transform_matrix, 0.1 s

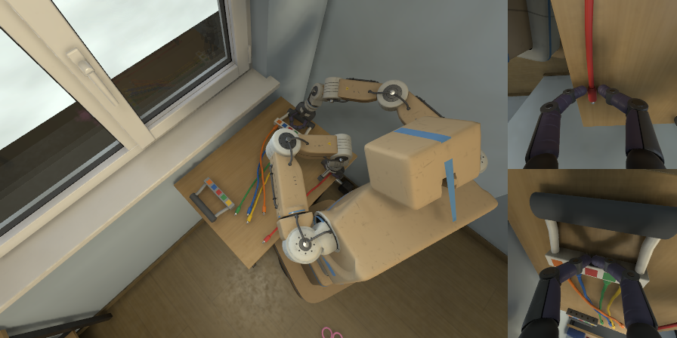R 542 -22 29, 11 36 -93, -88 -39 -25, 0, tips 0 -10 143, 0 6 143. L 262 -56 23, 8 -22 -97, 95 31 0, 17, tips 0 17 146, 0 -16 146. Base. Camera 12 417 1061, 37 -15 -92, -43 -90 -2
right matrix: 0.455 -0.884 0.108 0.542 -0.847 -0.393 0.357 -0.022 -0.273 -0.255 -0.928 0.029; gripper: 0.000; thumb: 0.000 -0.010 0.143; index: 0.000 0.006 0.143
left matrix: -0.297 0.952 0.075 0.262 0.926 0.306 -0.222 -0.056 -0.234 0.004 -0.972 0.023; gripper: 0.017; thumb: 0.000 0.017 0.146; index: 0.000 -0.016 0.146
base: 0.000 0.000 0.000

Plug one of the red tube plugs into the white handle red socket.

right matrix: 0.454 -0.884 0.110 0.541 -0.848 -0.392 0.357 -0.022 -0.272 -0.255 -0.928 0.022; gripper: 0.013; thumb: 0.000 -0.014 0.146; index: 0.000 0.014 0.147
left matrix: -0.296 0.952 0.077 0.262 0.925 0.305 -0.224 -0.056 -0.237 0.005 -0.972 0.016; index: 0.000 -0.016 0.147
base: 0.000 0.000 0.001
